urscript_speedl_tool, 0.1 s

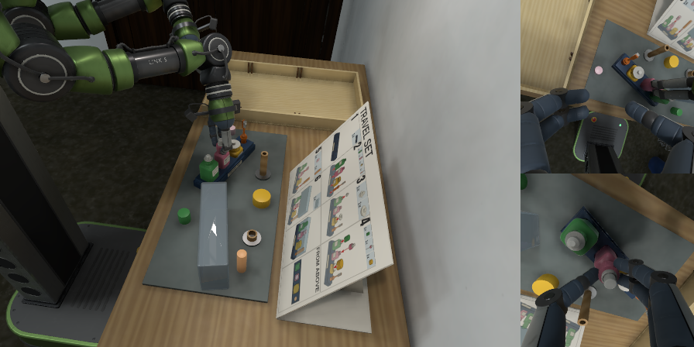R -72 607 686, -3 100 6, -39 -7 92, 18, tips 0 -18 145, 12 17 147, -12 17 147. L -124 508 861, 39 91 -17, 9 -22 -97, 42, tips 0 30 129, 12 -29 130, -12 -29 130. Base. Camera 713, 3 72 70, 100 -5 0

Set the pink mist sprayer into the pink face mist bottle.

speedl(in_tool([0.001, -0.001, 0.007, 0.00, 0.00, 0.00]), a=5) # right
rq_move(250) # right
set_thumb([0.000, 0.000, 0.000]) # right
set_index([0.000, 0.000, 0.000]) # right
set_middle([0.000, 0.000, 0.000]) # right
speedl(in_tool([0.000, 0.000, 0.000, 0.00, 0.00, 0.00]), a=5) # left
rq_move(171) # left
set_thumb([0.000, 0.000, 0.000]) # left
set_index([0.000, 0.000, 0.000]) # left
set_middle([0.000, 0.000, 0.000]) # left
set_base([0.000, 0.000, 0.00])
